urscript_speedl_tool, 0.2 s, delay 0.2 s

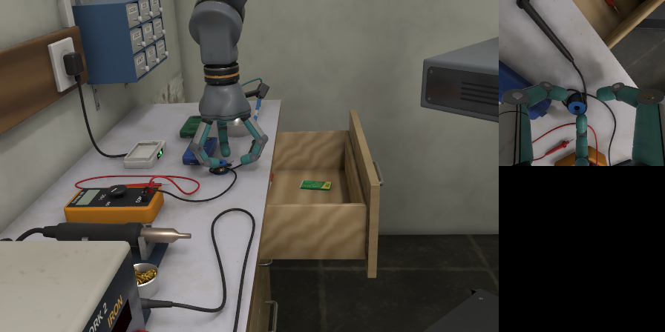R -60 349 840, -1 100 0, 19 0 -98, 46, tips 0 -32 133, 27 16 133, -26 15 131. Camera 552, -3 39 92, 100 7 0

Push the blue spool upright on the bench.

speedl(in_tool([0.002, 0.001, -0.017, 0.00, 0.00, 0.00]), a=5)
rq_move(165)
set_thumb([0.000, 0.000, 0.000])
set_index([0.000, 0.000, 0.000])
set_middle([-0.006, 0.002, 0.003])
